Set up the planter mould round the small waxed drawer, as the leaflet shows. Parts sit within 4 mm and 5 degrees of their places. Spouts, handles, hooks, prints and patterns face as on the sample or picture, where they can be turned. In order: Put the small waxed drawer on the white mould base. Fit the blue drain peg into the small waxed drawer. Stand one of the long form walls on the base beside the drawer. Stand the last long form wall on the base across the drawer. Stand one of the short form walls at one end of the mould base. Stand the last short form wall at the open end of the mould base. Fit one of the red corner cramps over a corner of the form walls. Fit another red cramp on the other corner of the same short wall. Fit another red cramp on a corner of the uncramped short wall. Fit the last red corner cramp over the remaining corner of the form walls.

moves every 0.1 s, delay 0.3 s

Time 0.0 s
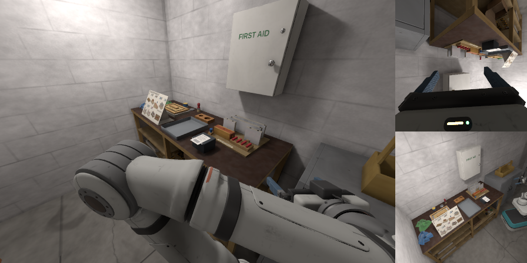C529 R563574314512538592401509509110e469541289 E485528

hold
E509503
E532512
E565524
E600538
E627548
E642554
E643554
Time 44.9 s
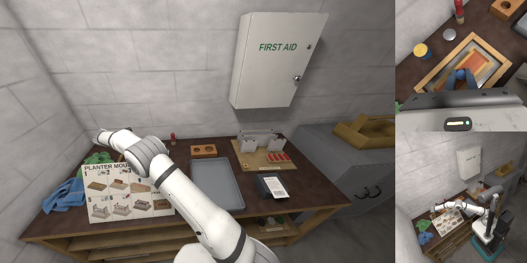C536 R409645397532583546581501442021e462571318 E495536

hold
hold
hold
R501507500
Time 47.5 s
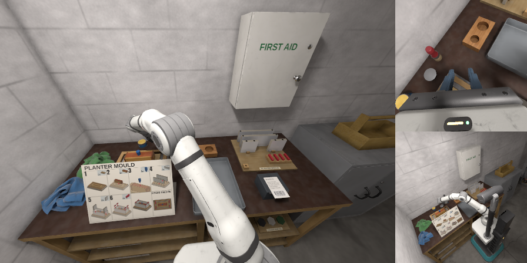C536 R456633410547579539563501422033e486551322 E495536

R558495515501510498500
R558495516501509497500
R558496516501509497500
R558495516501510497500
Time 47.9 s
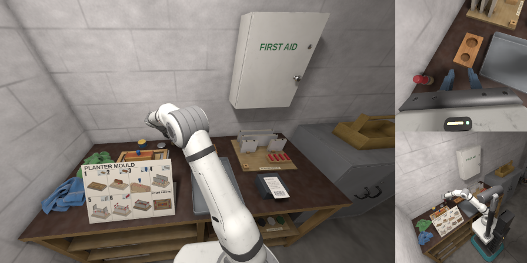C536 R479631416554577533551500414033e495548326 E495536

R558495515502510497500
R557496515501510497500
R558496515501509497500
R558495516501509497500
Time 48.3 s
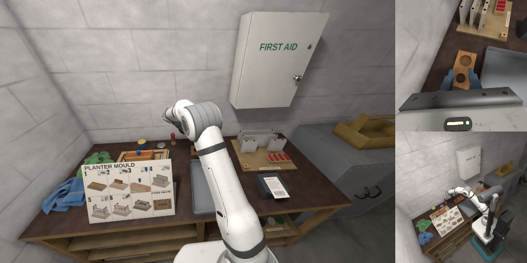C536 R503629423561575526540500408033e504548331 E495536

R558495515501509497500
R557495515501510498500
R557495515501510498500
R557496515500509497500
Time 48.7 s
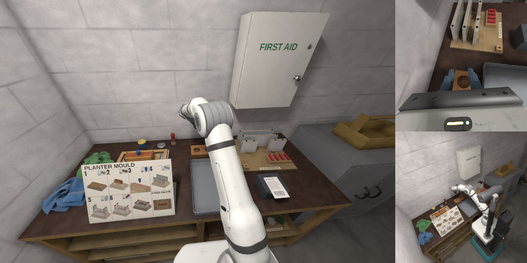C536 R526627429567572519527500404033e513551337 E495536

R553496514500508497500
R547496512500508497500
R534497509501506498500
R522498505
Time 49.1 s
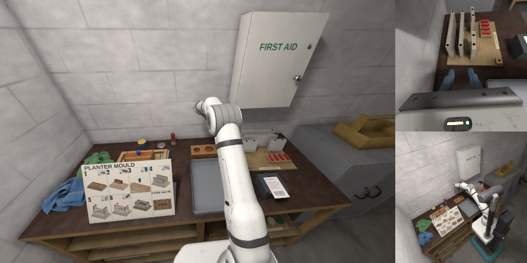C536 R552626436571570509513499401033e522556343 E495536

R510499502500501499500
hold
R500500500
hold
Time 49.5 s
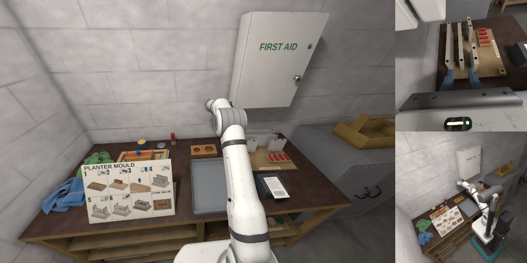C536 R562625438573568505507500400033e527560346 E495536

R500499500
hold
hold
hold
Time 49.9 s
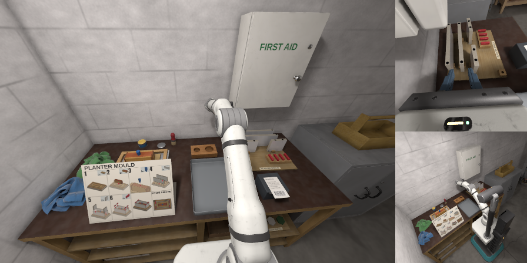C536 R563625438573568505507499400033e526560347 E495536

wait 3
R501504499
R502510499
R503520500
R504528500
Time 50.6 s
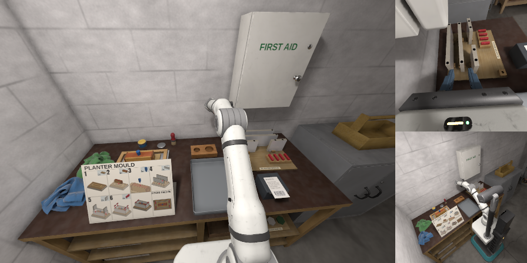C536 R563625439573568505507499400033e526560347 E495536

R505534499
R505535499
R505535499
R506534500
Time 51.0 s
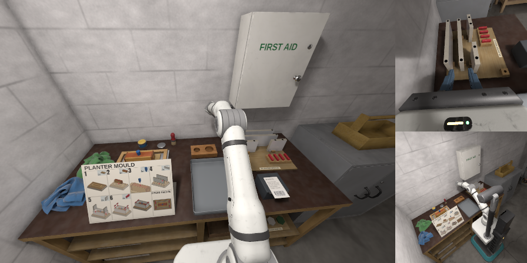C536 R564634438573568505507499400033e527563349 E495536

R511529500
R516522500
R524513501
R530506502
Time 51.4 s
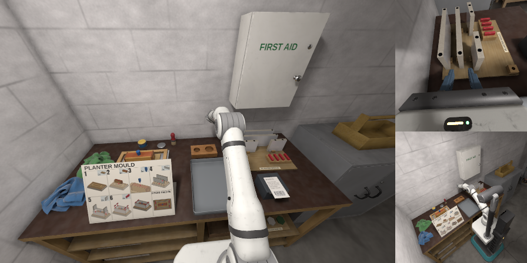C536 R566648438573568504507499400033e528569352 E495536

R535501502
R536499502
R536500502
R536500502
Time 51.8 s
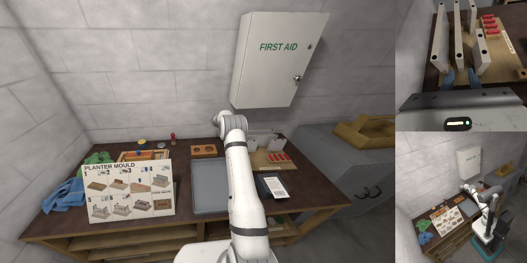C536 R578653439573568504507499400033e534571354 E495536

R535500502
R535499502
R535500502
R535500502
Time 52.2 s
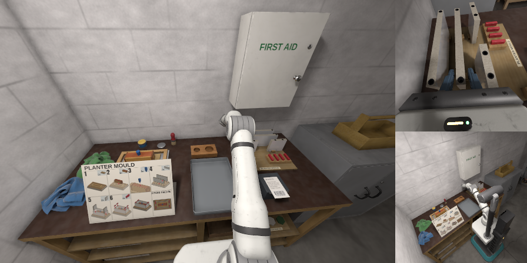C536 R591653440573568504507499400033e541572354 E495536

R531501502
R527501501
R518501501
R512500501
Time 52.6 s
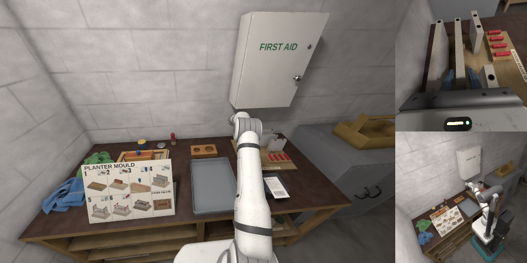C536 R605653441573568504507499400033e549575355 E495536

hold
R501500500
hold
R500499500500501500467
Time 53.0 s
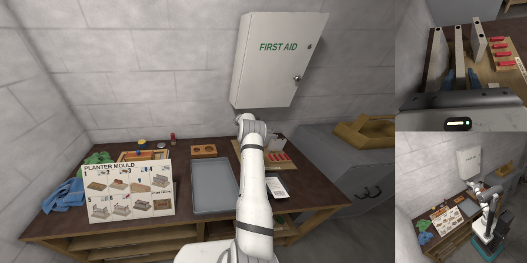C536 R612653441573568504507499400033e551577355 E495536

hold
R500500500
hold
hold
hold
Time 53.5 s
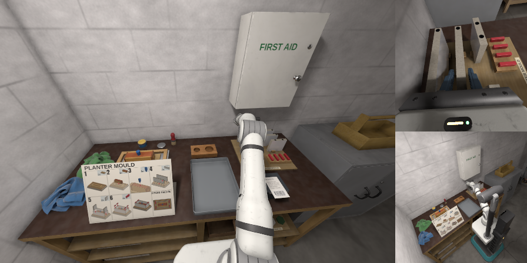C536 R612653441573568504506499400028e551578355 E495536

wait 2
R500498499
R500496499
R498493500
R496490500
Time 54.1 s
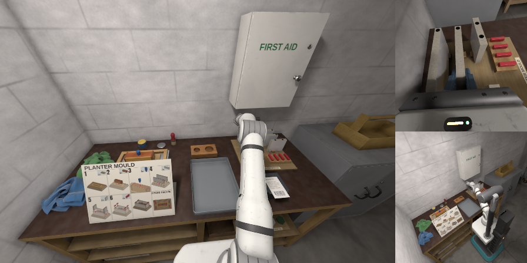C536 R612653441573568504506499400019e551577355 E495536

R490489499
R483490498
R476493498
R471497498
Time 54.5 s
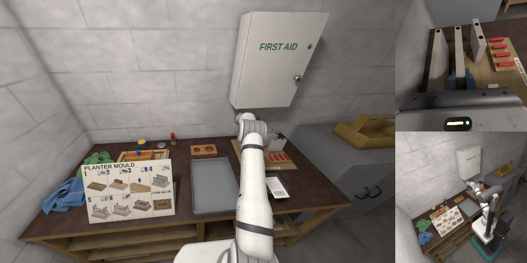C536 R611651441573568504506499400019e550576354 E495536

R469499498
R469498498
R469497498
R469496498
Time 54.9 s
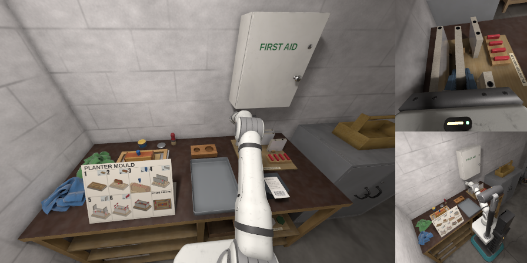C536 R600649440573568504506499400019e545572354 E495536

R469492497500498500500
R470486496500497500500
R468483493500493501500
R465482491500489502500
